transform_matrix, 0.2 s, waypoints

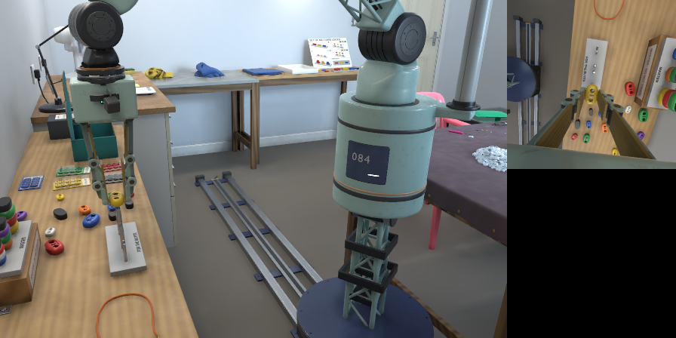R 779 -325 112, 0 0 -100, 82 -57 0, 33. Base. Camera 1313 403 485, -77 -53 -35, -57 82 0
matrix: 0.569 0.822 0.000 0.779 0.822 -0.569 -0.001 -0.325 -0.001 0.001 -1.000 0.112; gripper: 0.033
base: 0.000 0.000 0.000

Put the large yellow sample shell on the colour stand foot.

matrix: 0.569 0.822 0.001 0.779 0.822 -0.569 -0.002 -0.325 -0.001 0.002 -1.000 0.100; gripper: 0.025
